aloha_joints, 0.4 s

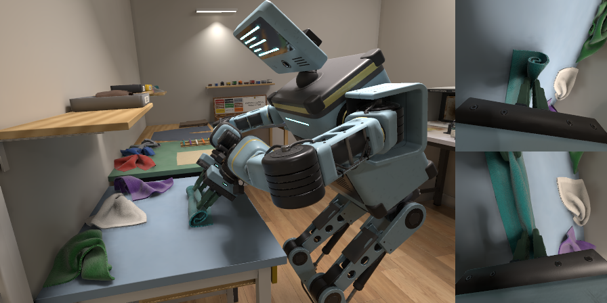R joints 104 36 -87 125 -148 79 -3, 521 -73 798, 64 21 -74, 75 0 66, 9. L joints 115 31 -98 124 35 -82 7, 520 72 799, 66 -11 -75, 75 0 66, 7. Torso joints 309. Base. Camera 570 818 1162, -18 -95 -25, -98 19 -5
[2.007, 0.548, -1.714, 2.168, 0.609, -1.429, 0.127, 0.06, 1.808, 0.628, -1.511, 2.189, -2.590, 1.373, -0.050, 0.09, 0.309, 0.000, 0.000, 0.000]

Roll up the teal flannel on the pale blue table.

[1.968, 0.544, -1.759, 2.209, 0.458, -1.466, 0.186, 0.04, 1.765, 0.634, -1.551, 2.230, -2.747, 1.385, -0.006, 0.05, 0.309, 0.000, 0.000, 0.000]
